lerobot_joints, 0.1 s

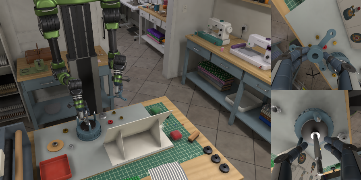R joints -8 -2 110 -10 -71 -143, 511 -146 994, 3 24 -97, -92 39 6, 44, tips 0 -31 145, 12 30 147, -12 30 146. L joints -12 0 125 14 -89 162, 464 110 1083, -3 2 -100, 82 -58 -3, 34, tips 0 26 145, 12 -25 147, -12 -25 146. Torso joints 780. Base. Camera 1696 -336 1971, -76 35 -55, 42 91 0
{"right_j1.pos": -8.1, "right_j2.pos": -2.2, "right_j3.pos": 110.3, "right_j4.pos": -9.7, "right_j5.pos": -70.8, "right_j6.pos": -143.3, "right_grip.pos": 35, "right_thumb_x.pos": 0.0, "right_thumb_y.pos": -30.8, "right_thumb_z.pos": 145.0, "right_index_x.pos": 11.5, "right_index_y.pos": 29.8, "right_index_z.pos": 146.5, "right_middle_x.pos": -11.5, "right_middle_y.pos": 29.9, "right_middle_z.pos": 146.3, "left_j1.pos": -12.5, "left_j2.pos": -0.3, "left_j3.pos": 124.9, "left_j4.pos": 14.0, "left_j5.pos": -88.8, "left_j6.pos": 161.6, "left_grip.pos": 27, "left_thumb_x.pos": 0.0, "left_thumb_y.pos": 25.7, "left_thumb_z.pos": 144.9, "left_index_x.pos": 11.5, "left_index_y.pos": -24.6, "left_index_z.pos": 146.6, "left_middle_x.pos": -11.5, "left_middle_y.pos": -25.4, "left_middle_z.pos": 146.2, "t1.pos": 779.7, "forward.pos": 0.0, "left.pos": 0.0, "turn_left.pos": 0.0}

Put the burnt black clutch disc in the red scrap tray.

{"right_j1.pos": -8.0, "right_j2.pos": -3.2, "right_j3.pos": 105.2, "right_j4.pos": -10.2, "right_j5.pos": -64.7, "right_j6.pos": -142.1, "right_grip.pos": 35, "right_thumb_x.pos": 0.0, "right_thumb_y.pos": -30.8, "right_thumb_z.pos": 145.0, "right_index_x.pos": 11.5, "right_index_y.pos": 30.4, "right_index_z.pos": 146.5, "right_middle_x.pos": -11.5, "right_middle_y.pos": 30.0, "right_middle_z.pos": 146.2, "left_j1.pos": -12.5, "left_j2.pos": -0.3, "left_j3.pos": 125.0, "left_j4.pos": 13.9, "left_j5.pos": -88.8, "left_j6.pos": 161.6, "left_grip.pos": 15, "left_thumb_x.pos": 0.0, "left_thumb_y.pos": 12.2, "left_thumb_z.pos": 140.9, "left_index_x.pos": 11.5, "left_index_y.pos": -14.6, "left_index_z.pos": 143.6, "left_middle_x.pos": -11.5, "left_middle_y.pos": -13.2, "left_middle_z.pos": 143.0, "t1.pos": 779.8, "forward.pos": 0.0, "left.pos": -0.2, "turn_left.pos": 0.0}
